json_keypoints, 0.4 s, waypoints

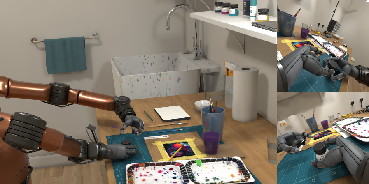R 582 -91 25, 49 79 -37, 85 -53 1, 58, tips 13 4 104, 20 75 105, 6 75 105, -9 33 56. L 602 -54 71, -47 -83 -29, -87 49 0, 38, tips 12 -5 104, 12 -74 105, 5 -37 63, -8 -34 55. Camera 435 -1484 656, 14 95 -28, 99 -16 -6
{"right": {"points": [522.4, -185.4, 69.2, 548.6, -70.4, 24.3, 614.7, -111.7, 25.0], "thumb": [12.6, 4.1, 104.5], "index": [19.8, 74.5, 105.3], "middle": [5.7, 74.8, 105.4], "ring": [-8.6, 33.3, 55.6]}, "left": {"points": [659.1, 45.4, 105.6, 577.4, -40.2, 70.5, 627.6, -68.7, 70.5], "thumb": [12.3, -4.9, 104.2], "index": [12.3, -73.5, 105.1], "middle": [5.1, -36.8, 62.7], "ring": [-8.2, -33.9, 55.3]}}

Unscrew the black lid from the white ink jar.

{"right": {"points": [523.4, -182.7, 68.4, 549.5, -67.7, 23.4, 616.0, -109.2, 24.1], "thumb": [13.2, 3.3, 105.1], "index": [19.6, 74.3, 105.0], "middle": [5.8, 75.2, 105.2], "ring": [-8.6, 34.3, 55.5]}, "left": {"points": [634.8, 2.9, 83.1, 553.1, -82.7, 48.0, 603.6, -111.3, 48.0], "thumb": [12.5, -4.5, 104.6], "index": [12.2, -73.4, 105.1], "middle": [5.1, -36.8, 62.8], "ring": [-8.2, -33.9, 55.4]}}
